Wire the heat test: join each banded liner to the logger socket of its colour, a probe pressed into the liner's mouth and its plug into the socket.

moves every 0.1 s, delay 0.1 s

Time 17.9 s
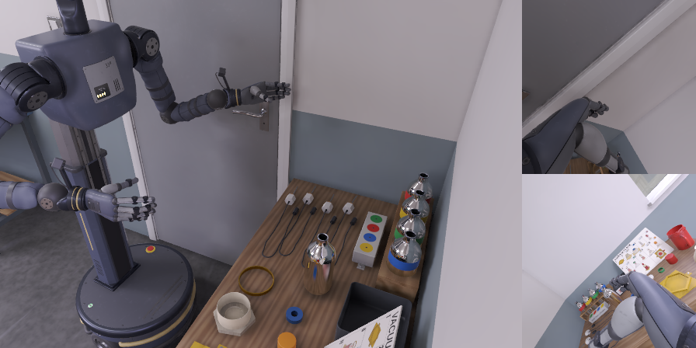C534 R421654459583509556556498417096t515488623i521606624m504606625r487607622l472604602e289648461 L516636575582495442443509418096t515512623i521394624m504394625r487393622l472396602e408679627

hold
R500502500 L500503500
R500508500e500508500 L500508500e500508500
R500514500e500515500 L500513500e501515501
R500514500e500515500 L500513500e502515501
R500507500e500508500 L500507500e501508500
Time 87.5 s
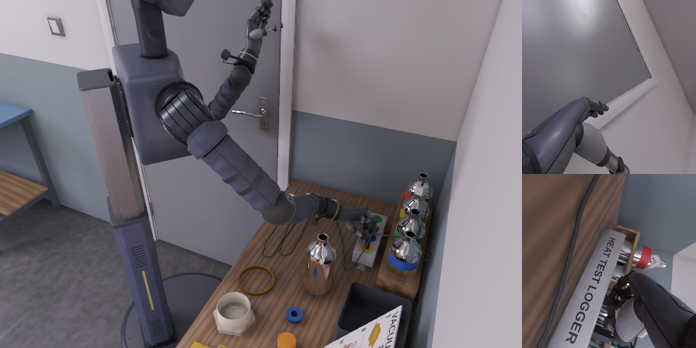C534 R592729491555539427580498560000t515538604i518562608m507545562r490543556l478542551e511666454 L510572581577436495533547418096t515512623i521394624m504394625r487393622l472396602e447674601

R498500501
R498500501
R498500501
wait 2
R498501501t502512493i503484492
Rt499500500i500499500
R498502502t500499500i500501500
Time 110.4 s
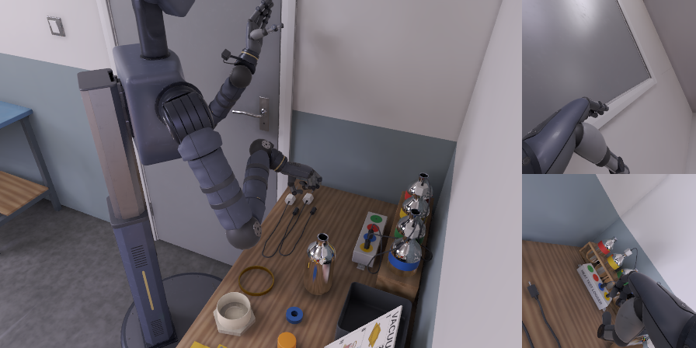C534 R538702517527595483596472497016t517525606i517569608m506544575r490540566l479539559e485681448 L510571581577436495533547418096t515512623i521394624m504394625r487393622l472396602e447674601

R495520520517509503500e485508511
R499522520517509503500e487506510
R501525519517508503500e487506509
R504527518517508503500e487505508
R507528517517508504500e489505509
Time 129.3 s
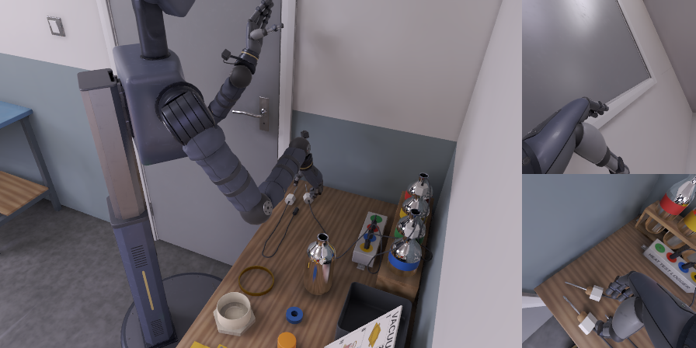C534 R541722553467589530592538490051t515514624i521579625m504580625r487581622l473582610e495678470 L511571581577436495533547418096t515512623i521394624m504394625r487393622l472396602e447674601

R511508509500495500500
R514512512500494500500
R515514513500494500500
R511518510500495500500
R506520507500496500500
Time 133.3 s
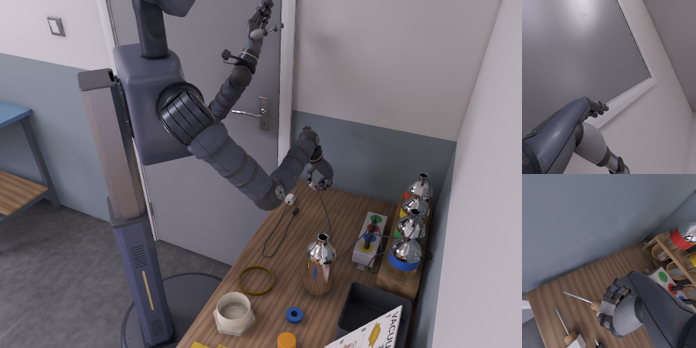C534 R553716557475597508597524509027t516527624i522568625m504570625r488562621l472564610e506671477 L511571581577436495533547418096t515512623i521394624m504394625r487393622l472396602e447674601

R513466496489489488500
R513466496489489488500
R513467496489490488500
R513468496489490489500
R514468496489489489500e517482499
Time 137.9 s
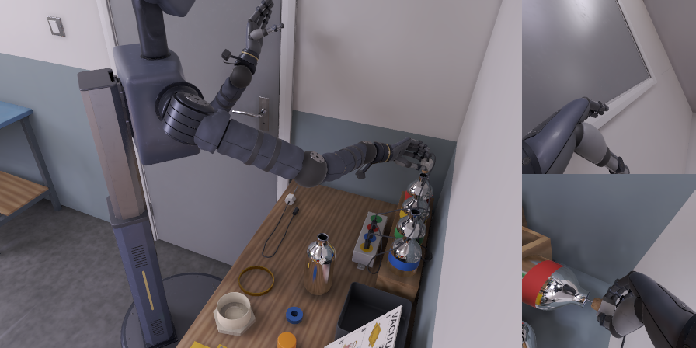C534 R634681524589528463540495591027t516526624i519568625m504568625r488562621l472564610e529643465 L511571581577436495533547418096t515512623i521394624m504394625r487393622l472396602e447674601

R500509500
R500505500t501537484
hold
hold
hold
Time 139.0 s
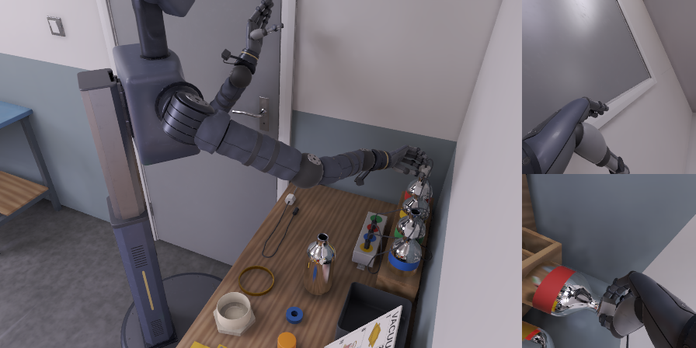C534 R635685525589527463540494591026t513527624i528566625m505570625r488562621l472564610e528645468 L510571580577436495533547418096t515512623i521394624m504394625r487393622l472396602e447674601

R500515496t508546476i490472487
R500517495
R500517494t513544477i491477489m501478491
R500519493
R501521492t514543477i496479491m501481493
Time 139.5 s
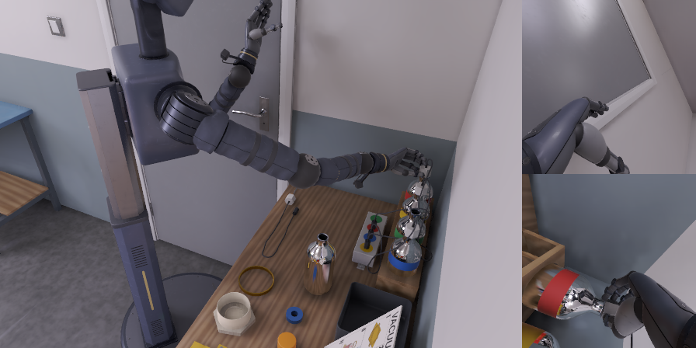C534 R634688525589526463540493591022t506530622i523562624m504572627r485563622l472564610e527647469 L509571581576436495533547418096t515512623i521394624m504394625r487393622l472396602e447674601

R502520492
hold
hold
hold
R502522492
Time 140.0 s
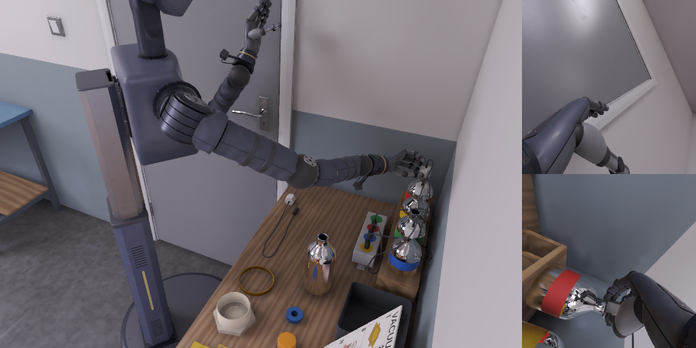C534 R633688524590526464539492592022t504532621i520564624m503574627r483565622l472564610e527648469 L509571581576436495533547418096t515512623i521394624m504394625r487393622l472396602e447674601

R501526491
R501526491
R502526490
R503526491
hold
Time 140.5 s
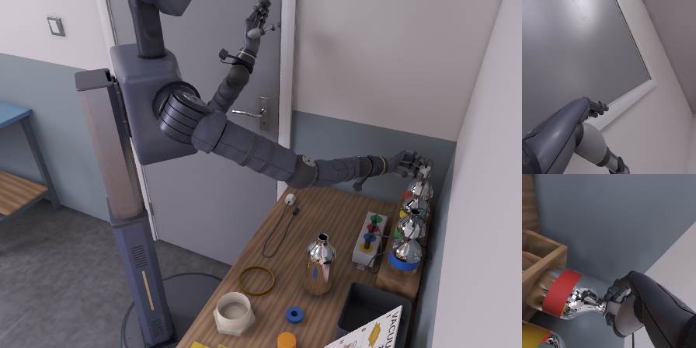C534 R633689524590525464539491592022t503533621i520565624m503575627r482567622l472564610e527648469 L508571581576436495533547418096t515512623i521394624m504394625r487393622l472396602e447674601

hold
R503530490
R502533488
R501534487
R502533486
R504533487t517537479i501473489
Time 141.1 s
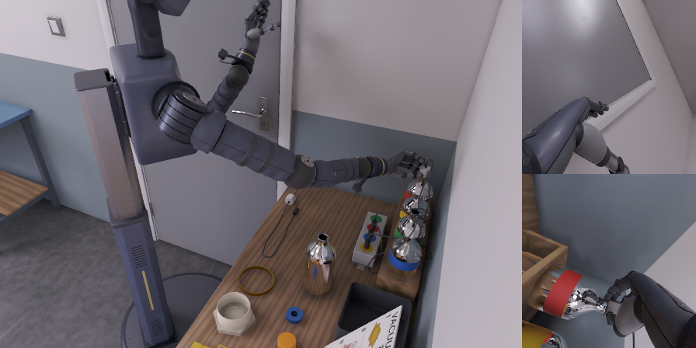C534 R633689524590524464539490592021t503535621i519567625m503576627r481568623l472564610e526649469 L508571581576435495534546418096t515512623i521394624m504394625r487393622l472396602e447674601

R506532489
R505532493t515532484i502474491m502479493
R505531494t514527488i503477493m502481494
R503531493t513523490i503480494m501482494
R501532491t513518493i502483495m500484495
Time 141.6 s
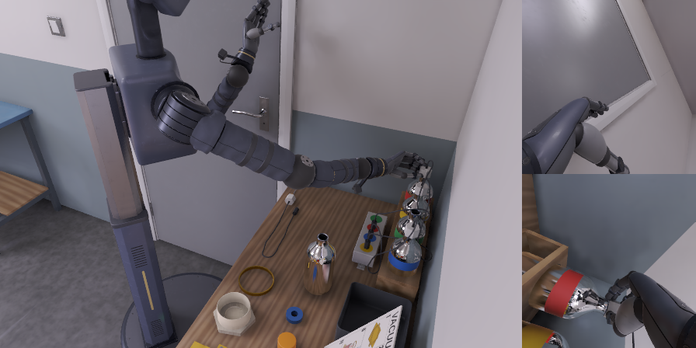C534 R633689524590524464539490591021t505535621i520568625m504575627r481568623l472564610e526649470 L508571581576435495534546418096t515512623i521394624m504394625r487393622l472396602e447674601

R502532490t512513496i500486496m500486496
R504532490t511508499i500489498m501487497
Rt509502500i500492498m501489497
Rt508497502i501495500m501490498
R504532490t505497501
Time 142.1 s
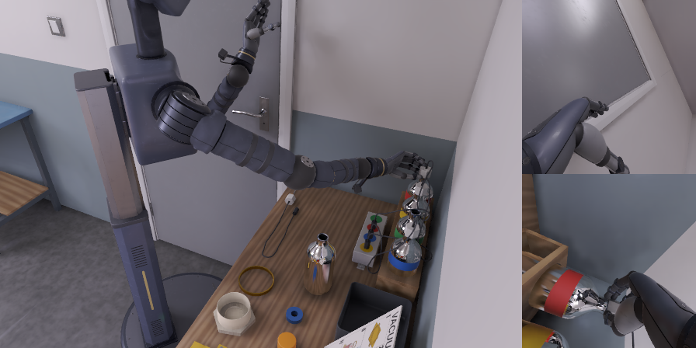C534 R633689523590524464539490591023t511534622i520568625m504576627r481568623l472564610e526649470 L508571581576435495534546418096t515512623i521394624m504394625r487393622l472396602e447674601

hold
R503530491t501499500i500494499m500490498r506494498
R503522493t501495501i500499499m500494498r506497499l500505500e501498497
R502514495t500487502i500507500m500501499r507507499l500514500
R502507497t500482502i500512500m501505499r506512499l500514500
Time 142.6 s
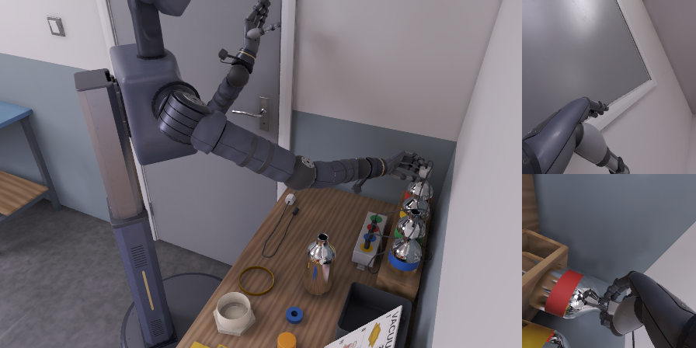C534 R633689523590525464539491591030t515529623i521570625m503577627r481569623l472567610e527648468 L509571581576436495533547418096t515512623i521394624m504394625r487393622l472396602e447674601

R501502500t500485501i500511500m501504499r506511499l500511500
R500501501i500508499m500501498r506509499l500507499
R498501503i500503499m499498498r506508499l501507499
R492500505i499500500r505508499
R486498507i500499501m499497500r505506499
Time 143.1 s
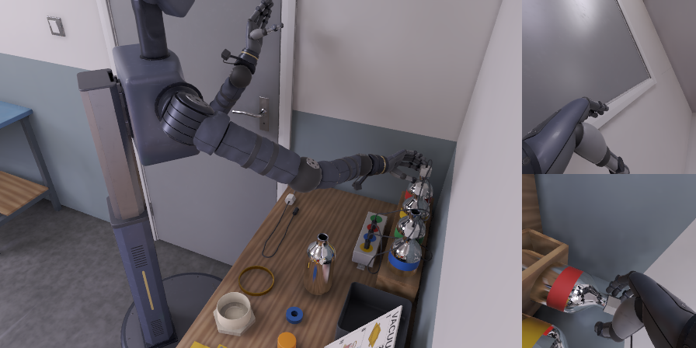C534 R632688524589527463540494591057t515512625i521584625m504583625r487583621l472583609e527647465 L510571580577436494533547418096t515512623i521394624m504394625r487393622l472396602e447674601

R480492508m500499501r501500500 L500501500
R474490509i500499500r499497501
R471490510 L499500499
R473491510r498498500
R478492509r499499500
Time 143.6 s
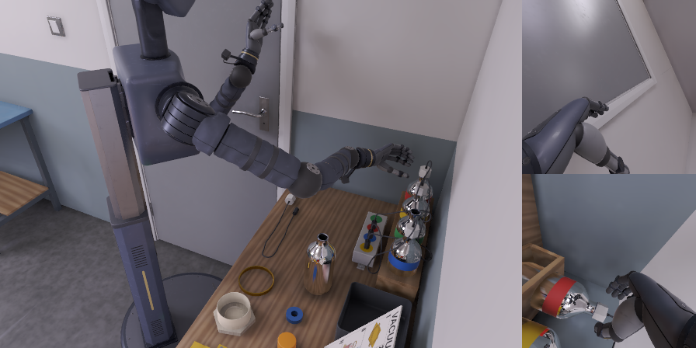C534 R619684529589528463540495592056t515511625i521582625m504582625r488583622l473585609e526648459 L510571580577436495533547418096t515512623i521394624m504394625r487393622l472396602e447674601

R483494507e501498496
R490498504
R497499501
hold
hold
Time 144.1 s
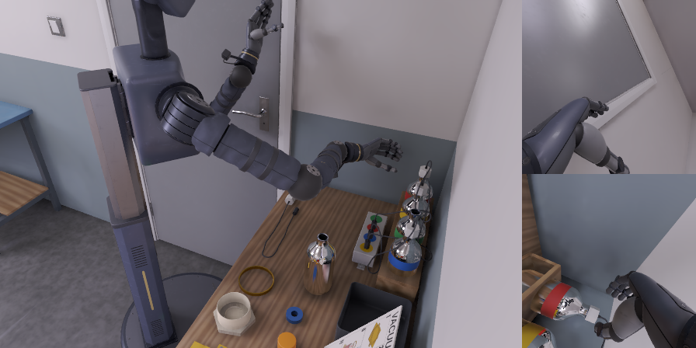C534 R613682531589528463540495591056t515511625i521582625m504582625r488583622l473585609e527647458 L511571580577436495533547418096t515512623i521394624m504394625r487393622l472396602e447674601

hold
Rt500498500i500504501m500495498r500499500
Rt500491501i498511501m500482489r500485495l501493501
Rt500482500i496518500m501469472r501463477l503474495
Rt500480498i495518497m502469461r502461458l506455473
Rt500486497i498511497m500482464r504476456l505464456
Ri498506498m500493482r502493472l504484462
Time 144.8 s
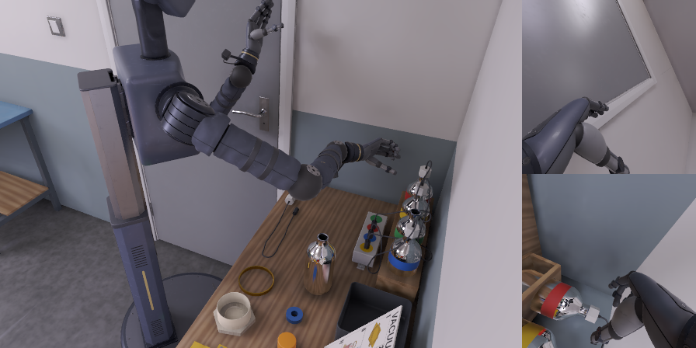C534 R613682531589528463540495591067t515492624i517601626m505547590r490542588l477545592e527647458 L511571580577436495533547418096t515512623i521394624m504394625r487393622l472396602e447674601

Ri499505498m501499495l500500480
Rm501500495r500500494l501501492
Ri499502499m501500495r500501496l501501496
hold
Rl500500499
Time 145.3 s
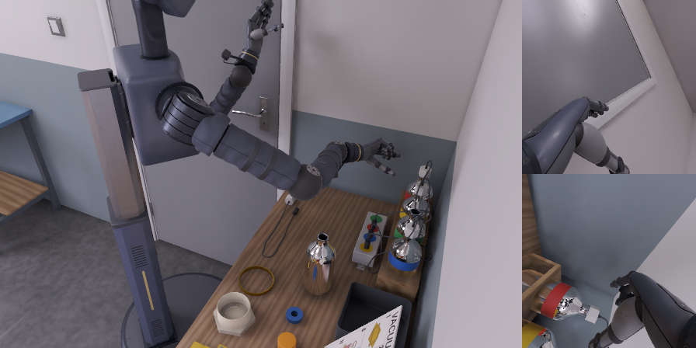C534 R613682531589528463540495591071t515488623i515602625m506544574r490540567l479539560e527647458 L511571580577436495533547418096t515512623i521394624m504394625r487393622l472396602e447674601

hold
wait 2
R492502502504501501500t500504501i500498500
R482503505508503501500t500516502i500490501
R473505507512505502500t500516499i500489500
R467507508515506503500t500514495
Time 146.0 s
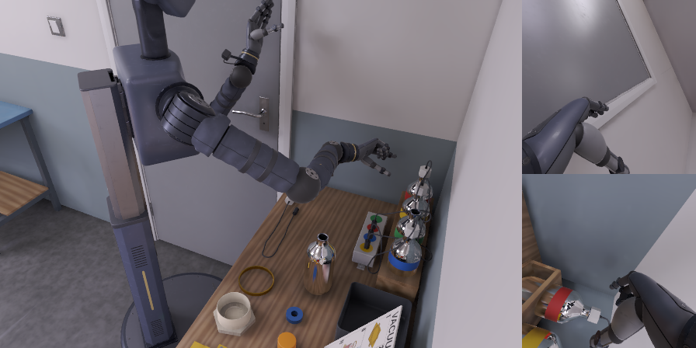C534 R607684533587533463544485589052t515501624i515592626m506544574r490540566l479539560e524651457 L511571580577436495533547418096t515512623i521394624m504394625r487393622l472396602e447674601

R464508509517507503500t500510489i500492490
R463508510518507503500t500511485i500489483
R463508509518507503500t501511488i501490484e485518504
R462508509517507503500t501513493i501491491e485517505
R462508509517507503500t501508498i501494499e484518507
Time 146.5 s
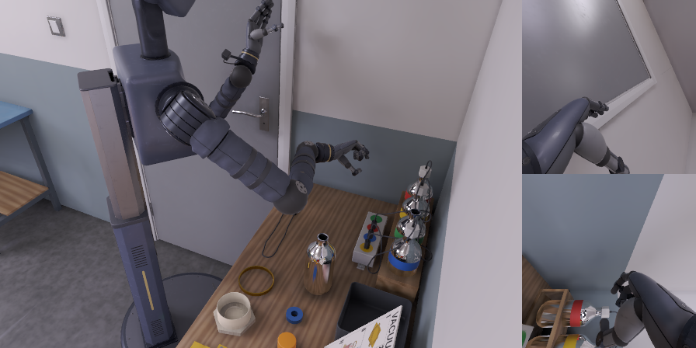C534 R586688539580550466556461573026t516519608i516577608m506544574r490540566l479539560e516661459 L511571580577436495533547418096t515512623i521394624m504394625r487393622l472396602e447674601

R462508509518507503500t500506497i501492497m500500499r500500499l500500499
R463508509518508503500t500499499i500497499m500499500
R462508509517508503500t500499500i500497500m500500501
R462508509517507503500t500499501m500500501
R463508509518507503500t501506498i501493498m500500499
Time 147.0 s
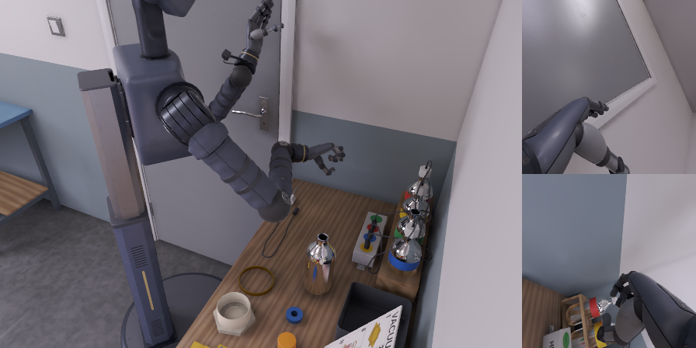C534 R566693544572564475567444549019t516523606i517570608m506544575r490540565l478539559e505672463 L511571580577436495533547418096t515512623i521394624m504394625r487393622l472396602e447674601

R463509509518507503500t502517494i503485493m500500497r500500497l500501498e479515510
R462509508517507503500t501501500i500501500m499500500r500500501l500500501
R463510507517507503500t500495502m500500501
R465511506518507503500i498509504l500500501
R468514503518507503500
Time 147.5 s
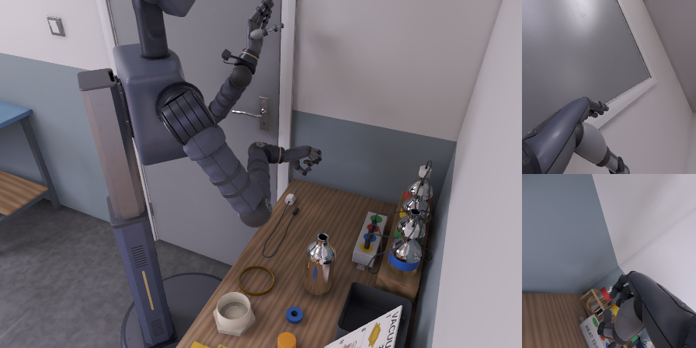C534 R545699549566574490575436519015t517526606i517568607m506543574r490540566l478539560e492680468 L511571580577436495533547418096t515512623i521394624m504394625r487393622l472396602e447674601

R472516501517507504500
R477517498516507506500e481508500 L500500500
R482517496514506509500
R486518494513506512500
R489518493513505514500
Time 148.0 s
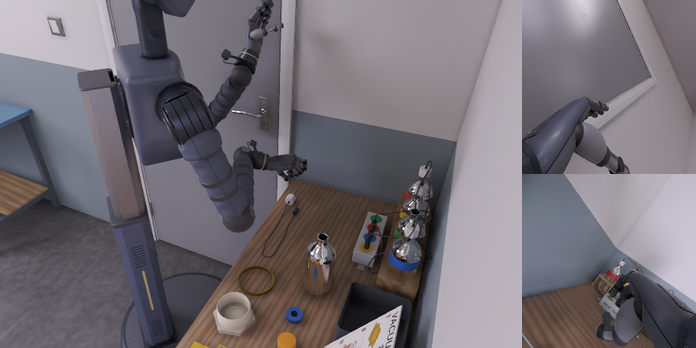C534 R533708549555583505583445491017t517525606i517569608m506543574r490540566l478539559e481685467 L511571581577436495533547418096t515512623i521394624m504394625r487393622l472396602e447674601

R491519491513505514500
R492520489512505514500
R494522488512505514500
R495523488512505514500e492500483
R496523487512504514500e494500482
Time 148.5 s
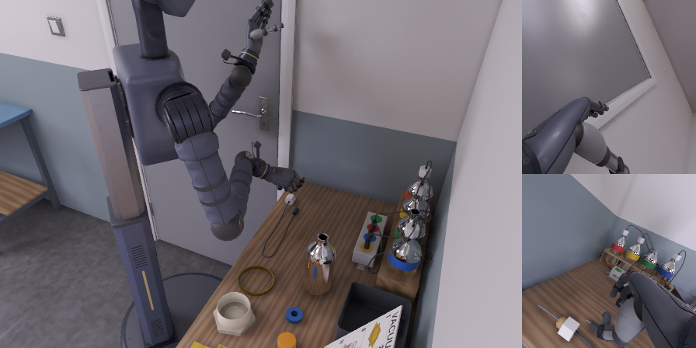C534 R528720544533592522592473472017t517525606i517569608m506543574r490540566l478540559e474686460 L510571581577436495533547418096t515512623i521394624m504394625r487393622l472396602e447674601

R496522487512504513500e493500482
R497520489510504511500
R498516491509503509500
R498513493506502507500
R498509495504502505500
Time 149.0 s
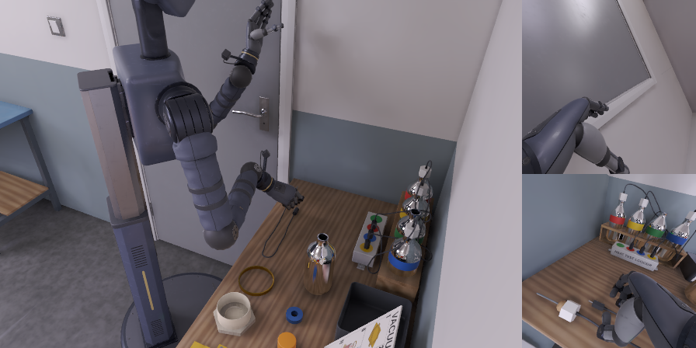C534 R526730539518591538593497464017t517525606i517569608m506543574r490540566l478540559e471686452 L511571580577436495533547418096t515512623i521394624m504394625r487393622l472396602e447674601

R499505497502501503500
hold
R500499500500500500500
R500499500
hold
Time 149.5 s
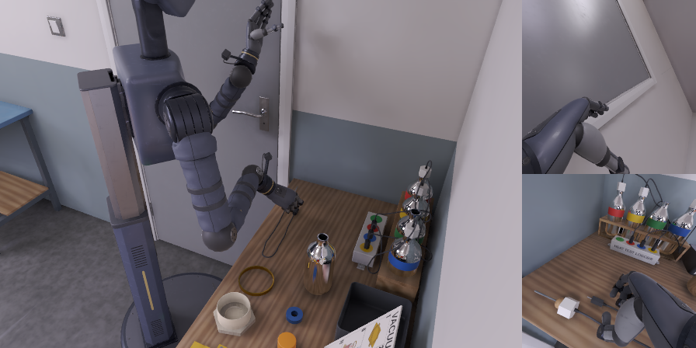C534 R525731538516591539593500463017t517525606i517569608m506543574r490540566l478540559e470686451 L511571580577436495533547418096t515512623i521394624m504394625r487393622l472396602e447674601

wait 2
R507505503500501500500
R513511507500502500500
R515516509500502500500
R514519508500502500500
R510520505e506500511
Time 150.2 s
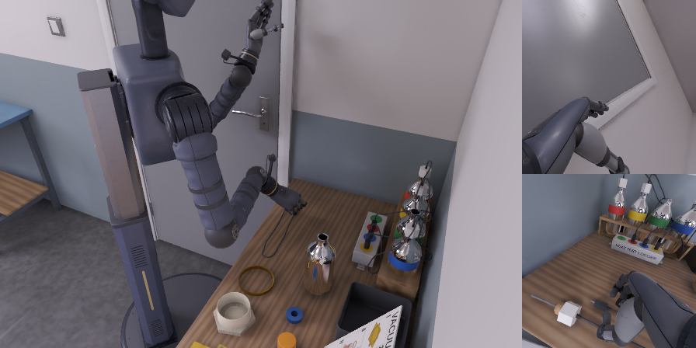C534 R531737541516591539592500461017t517525606i517569608m506543574r490540566l478540559e472686457 L511571581577436495533547418096t515512623i521394624m504394625r487393622l472396602e447674601

R505519503e505499507
R502515501
R500511500
R499506500
R500502500
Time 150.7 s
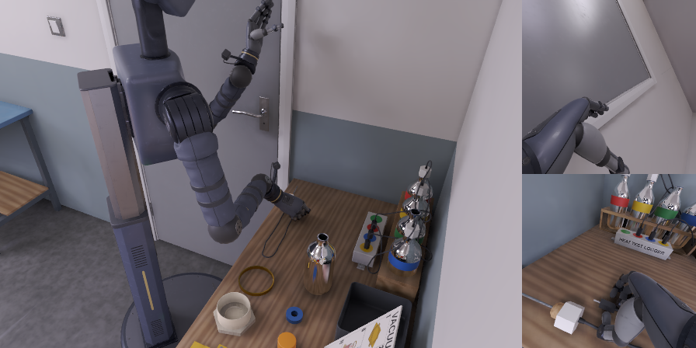C534 R533745542517591539592500460017t517525606i517569608m506543574r490540566l478540559e473686459 L511571580577436495533547418096t515512623i521394624m504394625r487393622l472396602e447674601

hold
hold
R500502500t500504500i501496500
R500503500t500505500i501495500
Ri501495500
